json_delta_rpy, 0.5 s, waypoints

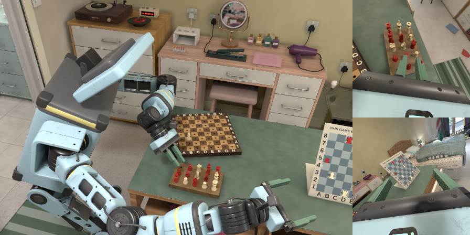R 787 -453 1168, 93 35 -8, 34 -93 -15, 110. L 460 -164 1015, 58 -49 -65, -65 -76 0, 21. Base. Camera 431 -981 1848, 1 80 -60, 100 0 2

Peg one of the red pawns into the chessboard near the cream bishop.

{"left": {"position": {"x": -0.8, "y": 0.4, "z": -38.9}, "rotation": {"roll": 0.0, "pitch": 0.0, "yaw": -0.5}}}
